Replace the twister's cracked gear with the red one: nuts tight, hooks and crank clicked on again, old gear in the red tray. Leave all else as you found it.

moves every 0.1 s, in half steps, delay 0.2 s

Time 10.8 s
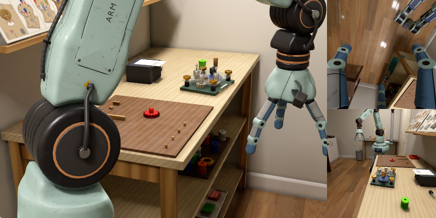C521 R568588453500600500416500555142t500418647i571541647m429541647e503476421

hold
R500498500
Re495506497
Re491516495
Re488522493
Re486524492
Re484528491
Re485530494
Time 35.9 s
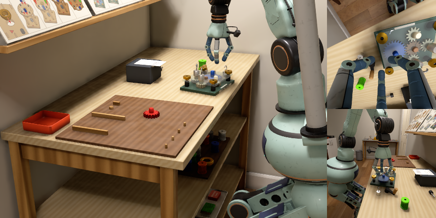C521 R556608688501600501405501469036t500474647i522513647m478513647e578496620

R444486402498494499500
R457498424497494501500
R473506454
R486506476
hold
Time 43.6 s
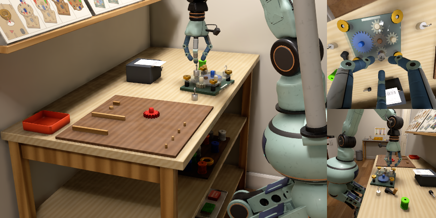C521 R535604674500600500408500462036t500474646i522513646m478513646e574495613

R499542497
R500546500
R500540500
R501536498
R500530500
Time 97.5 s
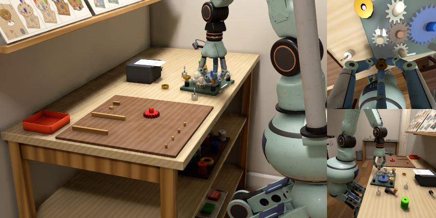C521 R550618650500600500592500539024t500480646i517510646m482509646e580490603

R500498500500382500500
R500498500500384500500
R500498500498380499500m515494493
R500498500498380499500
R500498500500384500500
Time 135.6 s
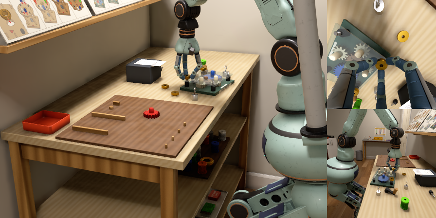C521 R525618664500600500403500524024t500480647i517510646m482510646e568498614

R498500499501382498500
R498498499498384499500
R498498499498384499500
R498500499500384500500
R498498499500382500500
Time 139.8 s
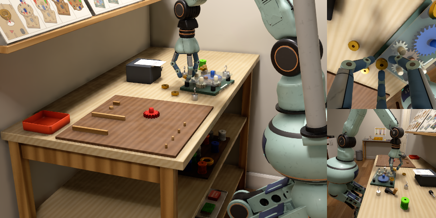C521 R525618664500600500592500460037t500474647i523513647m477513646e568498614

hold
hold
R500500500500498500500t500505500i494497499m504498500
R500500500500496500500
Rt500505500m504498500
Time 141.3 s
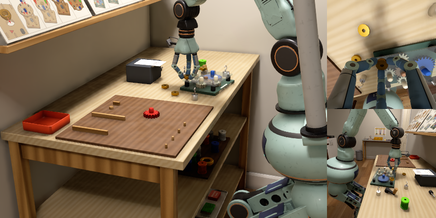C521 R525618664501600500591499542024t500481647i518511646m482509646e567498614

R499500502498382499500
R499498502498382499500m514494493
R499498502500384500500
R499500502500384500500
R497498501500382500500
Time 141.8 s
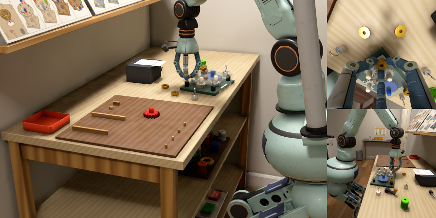C521 R525618664500600500501500600024t500481646i518511646m482509646e568498614

R497498501500382500500
R497498501498384499500
R497498501498382499500i488491494m515495493
R498500499500384500500
R498498499500382500500
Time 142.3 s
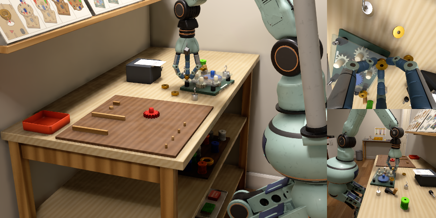C521 R526618664500600500410500545024t500481647i518510646m482509646e568498614

R498498499500384500500
R498500499500384500500
R498498499498382499500
R498498499498384499500
R499500497500384500500
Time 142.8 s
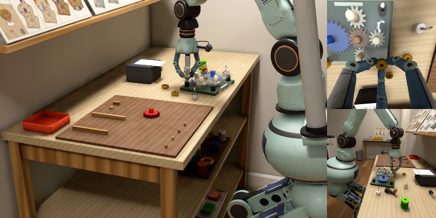C521 R525618664500600500421500439024t500481647i518510646m482509646e568498614

R499498497500382500500
R499498497500392500500
R499500497500434500500
R501498498500478500500
R501498498500496500500
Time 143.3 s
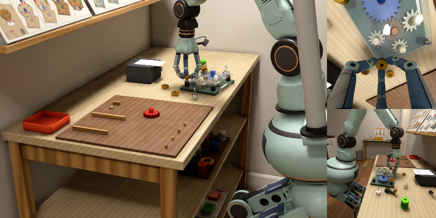C521 R525618664500600500513500401024t500481647i519510646m483510646e568498614

hold
Rt500508496i490495495m510496495
R501500498500502500500t500503499i496498499m504499499
R501500498500506500500t500499500i501500500m499501500
R501498498500514500500t500497500i503502500m497502500
R500500500500530500500t500495500i504503500m496503500
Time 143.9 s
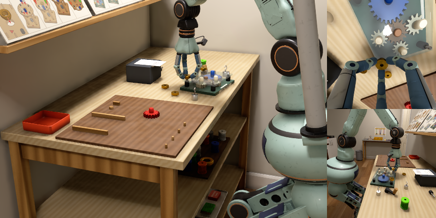C521 R525618664500600501517501401025t500480647i519510646m483510646e568498614

R500500500500566500500t500495499i504504500m495503500
R500500500500600500500i502502500m497502500
R500500500500614500500
R500500500500616500500
R500500500500616500500
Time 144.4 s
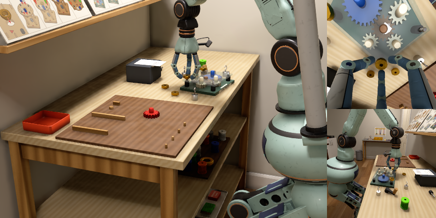C521 R525618664500600501468501405037t500474646i523513646m478513646e568498614

R500500500502618501500
R500500500502616501500
R500500500500618500500
R500500500499618502500
R500500500500618500500
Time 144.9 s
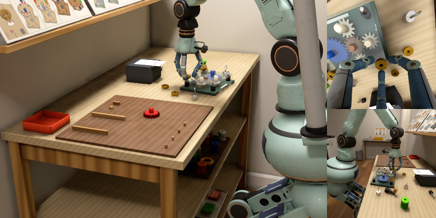C521 R525618664500600501401500486037t500473646i523513646m477513646e568498614

R500500500500618500500
R500500500502616501500
R500500500502618501500
R500500500500616500500
R500500500500618500500
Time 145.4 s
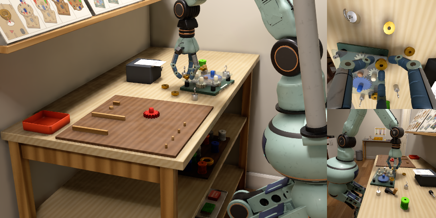C521 R525618664500600500445500584037t500473646i523513646m477513646e568498614

R500500500502616501500
R500500500502616501500
R500500500500616500500
R500500500500616500500
R500500500502618501500
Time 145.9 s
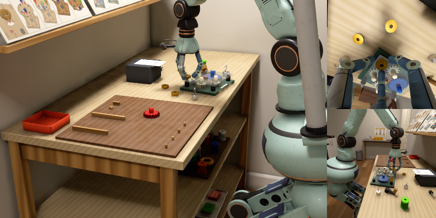C521 R525618664500600501551499586037t500473646i523513646m477513646e568498614

R500500500502616501500
R500500500502616501500
R500500500500618500500
R500500500500610500500
R500500500500566500500
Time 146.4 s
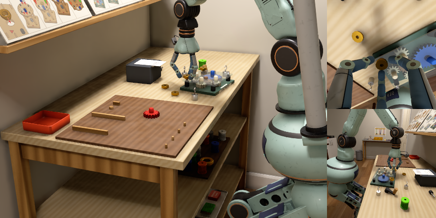C521 R525618664500600501600500493037t500473646i523513646m477513646e568498614

R500500500500522500500
hold
hold
Rt500504500i496498500m503498500
R500500500500498500500
Ri496498500m503498500
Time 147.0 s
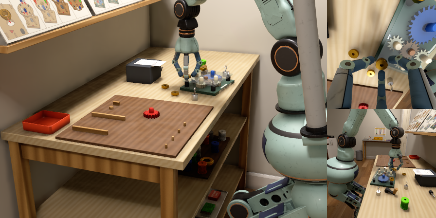C521 R525618664500600500582500443037t500473646i523513646m477513646e568498614

R500500500500496500500t500504500i496498500m503498500
R500500500500486500500i496498500m503498500
R500500500500472500500t500504501i499500500m504498501
R500500500500436500500t500501500i497498499m503499499
R500500500500400500500t500505498i492494496m508496496
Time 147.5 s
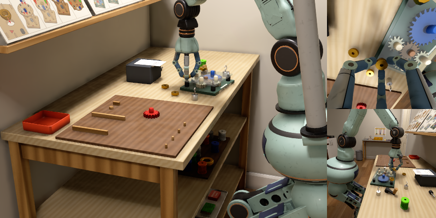C521 R525618664500600500585500448028t500479646i519511647m481511646e568498614

R500500500500386500500t500508495i487491493m512494493
R500500500500386500500t500509495i487491493m513494493
R498500499500382500500
R498498499498382499500
R500498500498382499500
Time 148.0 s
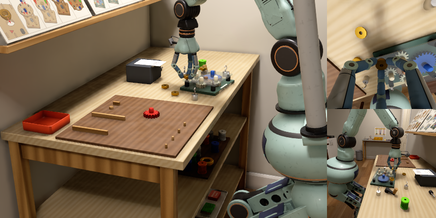C521 R525618664500600501595500532024t500480646i517510646m482509646e568498614

R500498500500382500500
R500498500500384500500
R500498500498382499500
R498498499498380499500
R498498499500384500500
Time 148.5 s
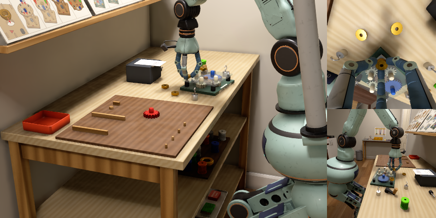C521 R525618664500600501513499599024t500480645i517510646m482509646e568498614

R500498500500384500500i489491494m514496494
R500498500498382499500
R500498500498382499500
R500498500500382500500
R498498499500380500500
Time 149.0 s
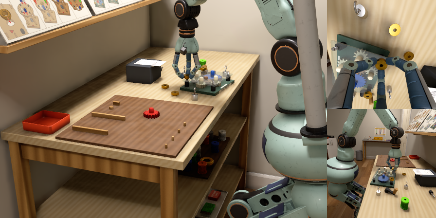C521 R525618664500600500416500555024t500480645i517510646m482510646e568498614

R498498499500382500500
R500498500501382498500
R500498500501382498500
R500498500498384499500
R500498500498384499500
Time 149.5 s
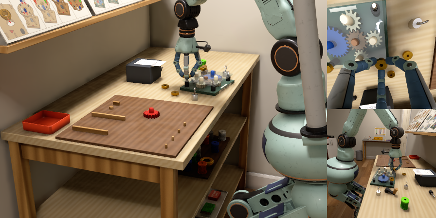C521 R525618664500600501415500448024t500479646i518509646m483510646e568498614

R500498500500382500500m512495494
R500498500500392500500
R500498500500432500500
R500498500500476500500
hold
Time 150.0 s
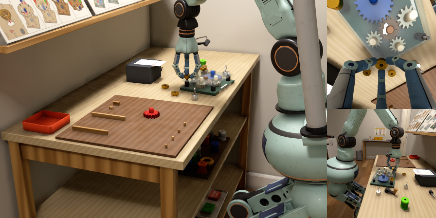C521 R525618664500600500506500400024t500480646i518509646m483510646e568498614

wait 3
Ri487493493m511494494
R500496500
hold
hold
Rt500507498i490495496m509496496
R500498500500504500500t500502499i497498499m503498499
R500498500500514500500t500499500i501500500m499501500
R500498500502530501500t500497500i503501500m497501500
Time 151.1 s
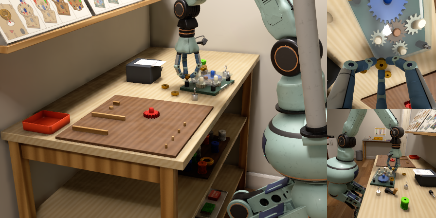C521 R525617664500600500517500401024t500479646i518509646m483510646e568498614

R500498500502566501500t500497500i502502500m497501500
R500500500500598500500
R500500500500614500500i502502500m498501500
R500500500500618500500t500499500i502502500m498502500
R500500500500616500500t500499500
